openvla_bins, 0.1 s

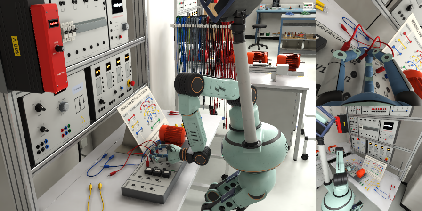R -25 237 1595, -92 2 40, 33 -53 79, 5, tips 0 -21 146, 5 0 147, -5 2 147. Base. Camera 881, -3 -93 -36

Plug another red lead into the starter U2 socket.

129 129 128 128 128 128 29 128 128 128 128 128 128 128 128 128 128 128 128
